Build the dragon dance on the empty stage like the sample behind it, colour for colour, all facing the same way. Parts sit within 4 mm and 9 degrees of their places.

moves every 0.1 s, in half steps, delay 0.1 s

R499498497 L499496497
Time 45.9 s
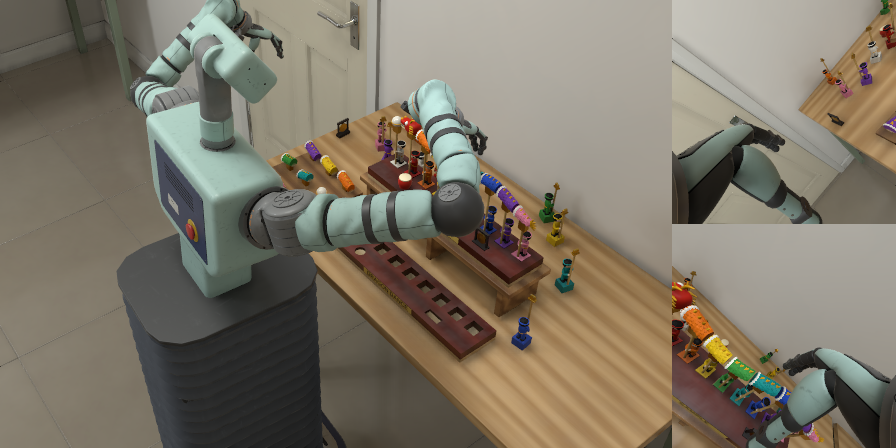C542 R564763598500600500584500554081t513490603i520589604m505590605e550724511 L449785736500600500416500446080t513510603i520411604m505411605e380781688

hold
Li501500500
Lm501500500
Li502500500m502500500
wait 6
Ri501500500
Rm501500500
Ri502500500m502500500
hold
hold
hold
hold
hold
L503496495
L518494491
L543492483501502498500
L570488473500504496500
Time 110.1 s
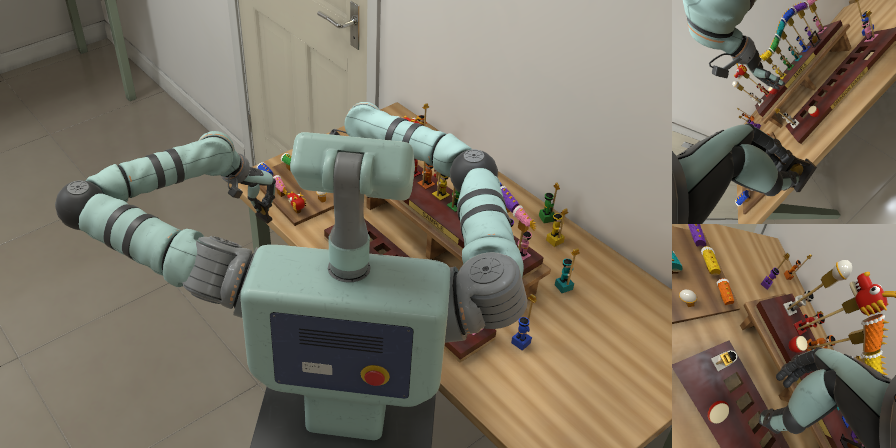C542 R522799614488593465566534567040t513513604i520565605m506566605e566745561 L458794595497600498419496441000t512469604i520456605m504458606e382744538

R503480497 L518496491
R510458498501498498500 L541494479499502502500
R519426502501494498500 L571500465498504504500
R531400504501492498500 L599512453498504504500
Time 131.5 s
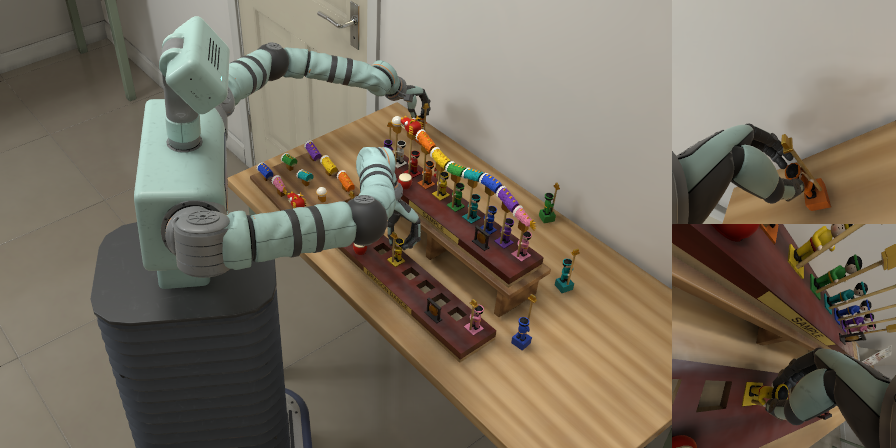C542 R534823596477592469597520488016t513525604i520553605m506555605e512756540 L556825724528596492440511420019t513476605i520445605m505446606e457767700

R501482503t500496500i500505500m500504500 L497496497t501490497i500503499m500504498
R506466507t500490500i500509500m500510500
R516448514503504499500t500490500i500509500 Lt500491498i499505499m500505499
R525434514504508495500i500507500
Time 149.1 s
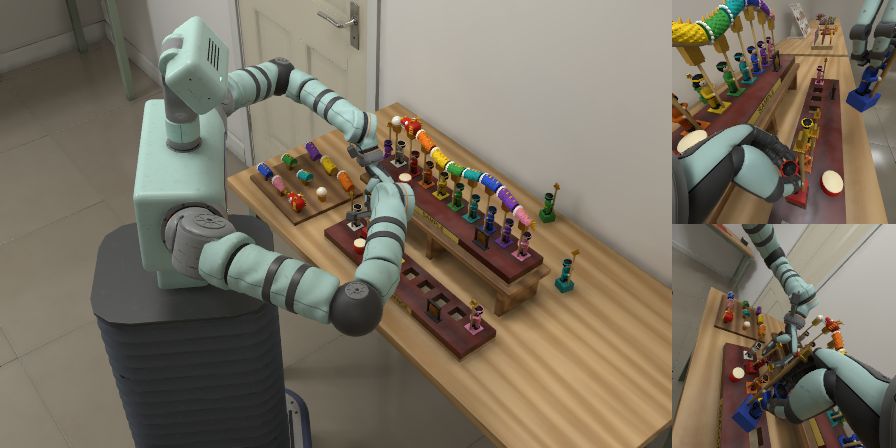C542 R523795579494599511511489599014t513527604i520553605m505553605e508752480 L520818617468581451405475520014t513474604i520447605m505448604e460774696

L491506500500500491500
Rt499506498m501497499 L489504499500500491500
L489504499500500491500
L491506500501500494500
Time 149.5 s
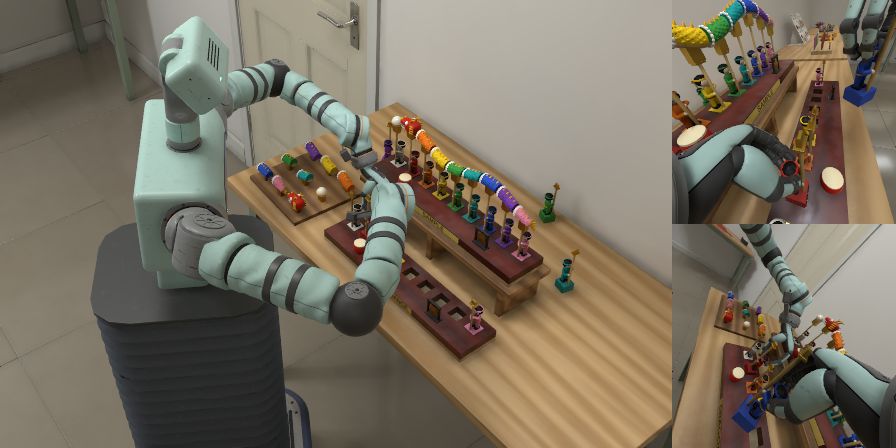C542 R524795579494599511511489599014t512526604i520553605m505553605e508752480 L519820617474583451404482520014t513474604i520447605m505448604e457776697

L494506499
L498508499
L498508499
L498504499
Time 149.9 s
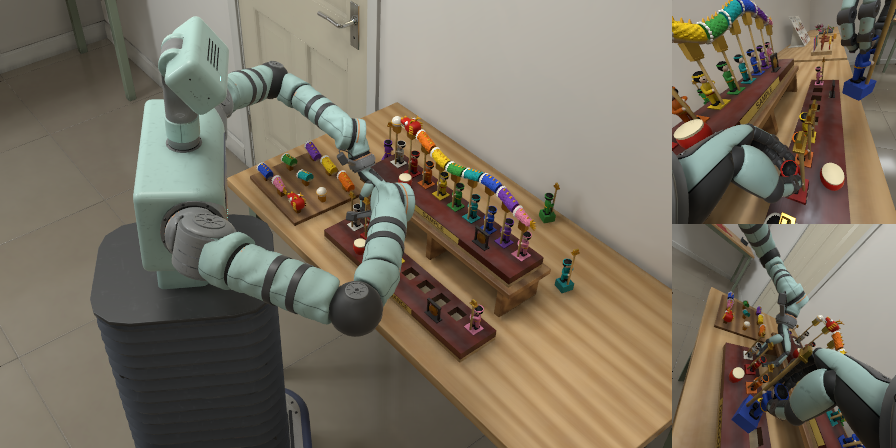C542 R524795579494599511511489599015t512526604i520553605m506553605e508752481 L518822617475583451404483520014t513474604i520447605m505448604e456777697

hold
hold
Rt501507498 Lt500492498i499506499m501502500
L499498497t500496499i500503499m500501500
Lt500501500i500500499m500500499
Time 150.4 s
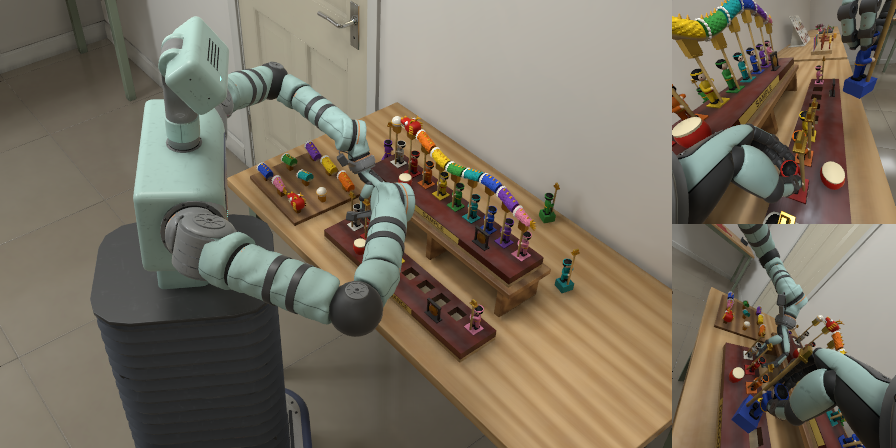C542 R523795579494599511511489599014t512526604i520553605m506553605e508752480 L519823617475583451404483520014t512474604i520447605m505448605e456777697

Li500499500m499499500
Lt500502500i500498500m500498500
L498496499t500502500i500498500m500497500
L502486505t500504500i500496500m500496500
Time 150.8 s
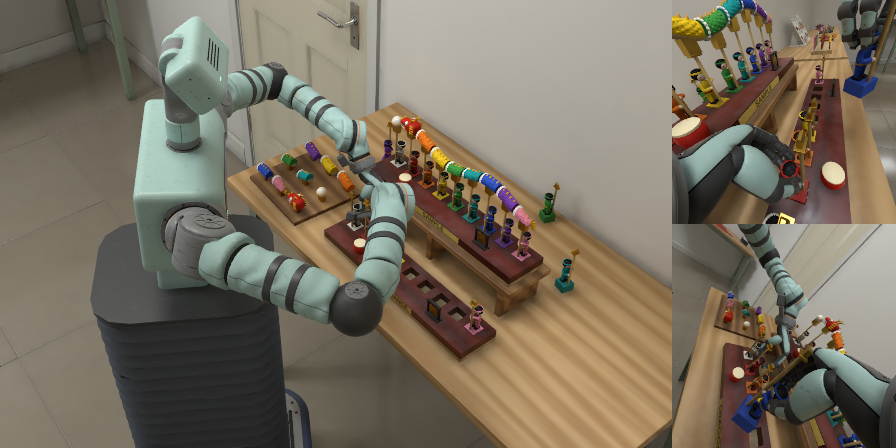C542 R524795579494599511511489599014t512526604i520553605m506553605e508752481 L519823617475583451404482520018t512477604i520445605m505446605e456777697

L503476512t500510500i500490500m500489500
L506468516506502501500t500510500i500490500m500489500
L505464518515504500500i500492500m501491500
L494454522525504503500
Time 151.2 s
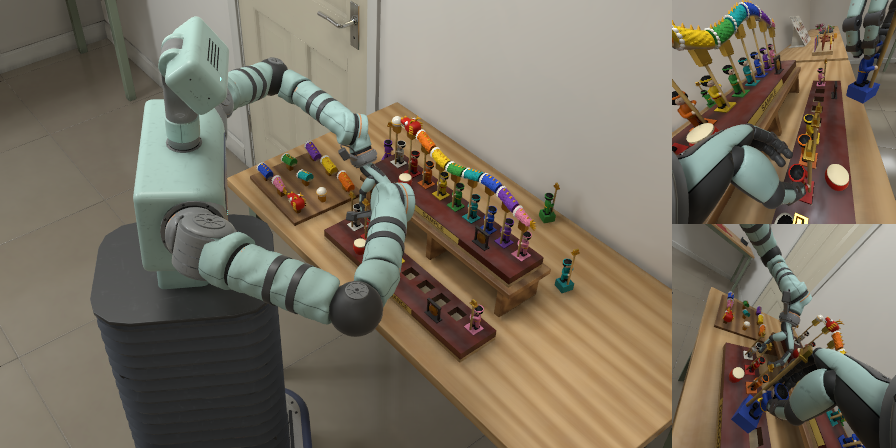C542 R523795579494599511511489599014t512526604i520553605m506553605e508752480 L520818620474585454404482521037t512485604i520436605m505436605e458771699

L483442527535506505500
Rt502506498m499496498 L471428535536506503500t500501501
L462420544533506500500m500500501
L458426562532506497500
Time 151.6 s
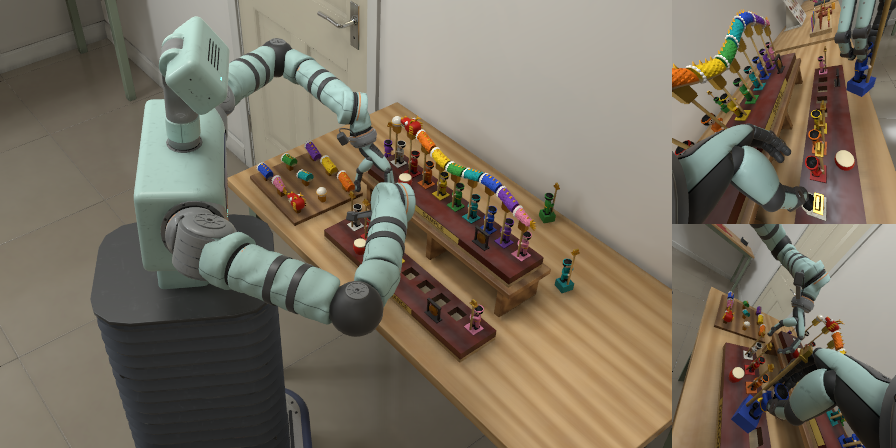C542 R524795579494599511511489599014t513526604i520553605m505553604e508752481 L516805628471593477405475519042t512488604i520433605m506433605e458755701

L456442581531504495500
L462474597527504488500
L474506609524506482500
L491528615517506482500
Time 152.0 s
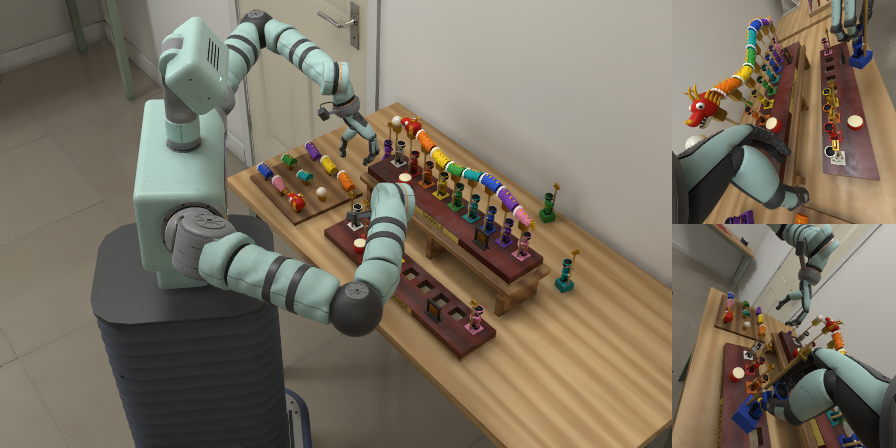C542 R523795579494599511511489599014t514526604i520553605m505553604e508752480 L508796644476597496404477517042t512488605i520433605m506433606e446744706

L511538611511506481500
L535538604504504482500
L553534595498504486500
Rt499506499 L559528578496502489500
